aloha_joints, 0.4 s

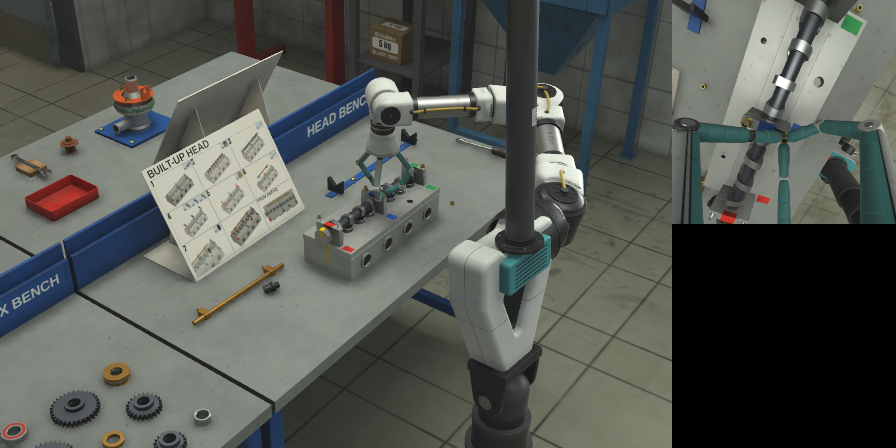R joints 108 56 -97 108 98 -92 -128, 586 -296 120, 0 -1 -100, -100 2 0, 8, tips 0 -10 168, 10 5 168, -9 5 168. Torso joints 284. Base. Camera -750 1268 1388, 58 -61 -54, -73 -69 -2
[1.889, 0.979, -1.699, 1.878, 1.704, -1.599, -2.227, 0.05, 0.000, -0.010, 0.168, 0.010, 0.005, 0.168, -0.009, 0.005, 0.168, 0.284, 0.000, 0.000, 0.000]

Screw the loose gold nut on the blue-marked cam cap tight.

[1.886, 0.981, -1.694, 1.884, 1.695, -1.602, -2.296, 0.00, 0.000, -0.002, 0.163, 0.000, 0.000, 0.162, 0.000, 0.000, 0.162, 0.284, 0.000, 0.000, 0.000]
